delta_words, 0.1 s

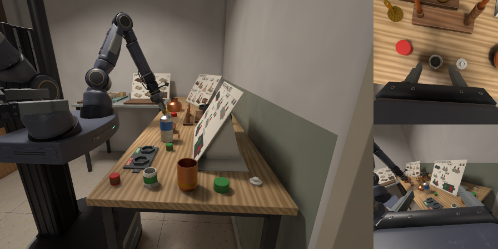R -287 64 381, 64 7 76, 76 9 -64, 110. L -145 271 1149, 40 92 0, 0 0 -100, 65. Base. Camera 337, 0 30 95, 100 0 0

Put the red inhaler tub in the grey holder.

R right 0 L right 7 down 15 tipaway 0 B500500500
